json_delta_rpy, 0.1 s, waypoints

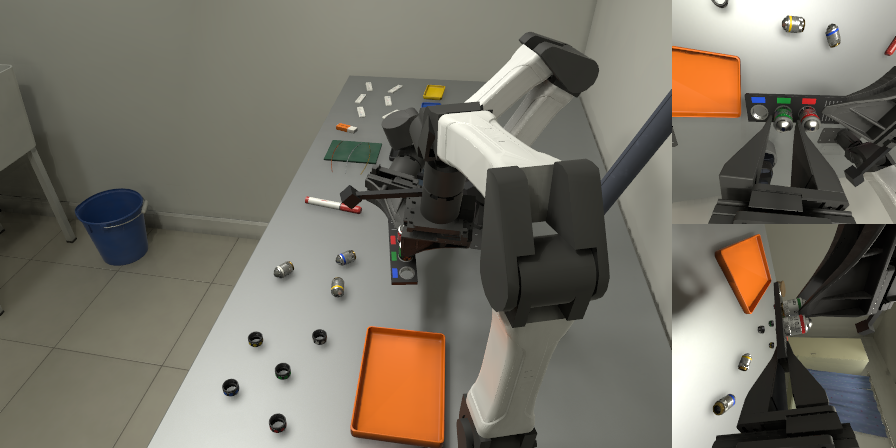R 222 -69 134, 25 94 -23, -3 25 97, 7. L 206 1 155, 4 -24 -97, 0 -97 24, 31. Camera 153 681 687, 19 -79 -59, -98 -22 -3

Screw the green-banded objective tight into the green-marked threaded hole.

{"right": {"position": {"x": -0.1, "y": 0.3, "z": -0.6}, "rotation": {"roll": 0.2, "pitch": -0.6, "yaw": 0.3}, "grip": 0.00}, "left": {"position": {"x": 1.5, "y": 2.4, "z": 10.0}, "rotation": {"roll": -0.6, "pitch": 4.2, "yaw": 13.1}}}
